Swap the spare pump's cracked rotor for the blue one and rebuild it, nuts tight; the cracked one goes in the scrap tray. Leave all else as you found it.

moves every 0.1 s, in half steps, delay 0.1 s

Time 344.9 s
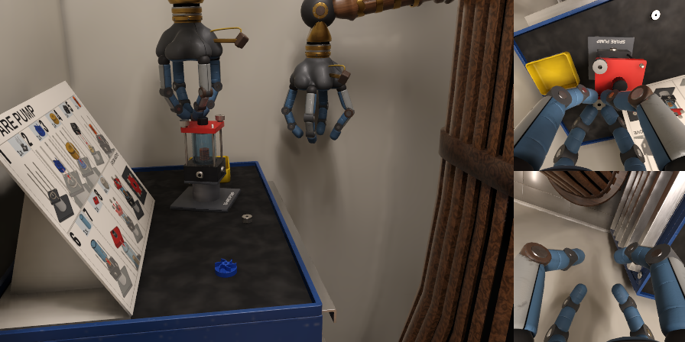C518 R532572543500600500405500533066t500457679i542500679m500542679r458500679e632472539 L463551504501600500566500425014t500516678i517500678m500483678r483500678e499458409

L502496499499398502500
L502496501499398502500
L502496499500396500500e530526512
L502498499500394500500
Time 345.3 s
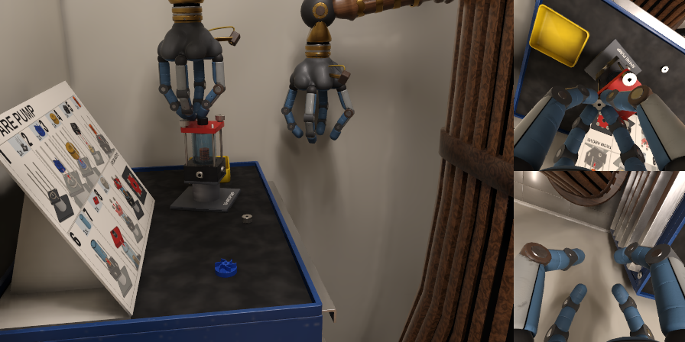C518 R532572542500600500405500533066t500457679i542500679m500542679r458500679e632472539 L463551504501600500600499493014t500516678i517500678m500482678r483500678e507466411

L502496499499394502500e529526514
L502496499499394502500
L502496499499392502500e529522516
L502496499499394502500t500495497i492498496m499507496r508502496
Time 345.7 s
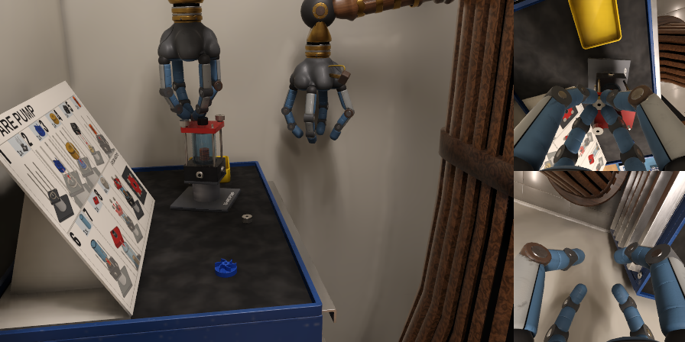C518 R532572543500600500405500533066t500457679i542500679m500542679r458500679e632472539 L463551504500600500566500575014t500516678i517500678m500482678r483500678e515472414

L503498497500396500500t500499499i499500499m500501499r501500499
L503496497500412500500t500501500i501500500m500499500r499500500e521512514
L502492499499486502500t500501500i501500500m500499500r499500500
L502488499499566502500t500502500i501499500m500498500r498500500
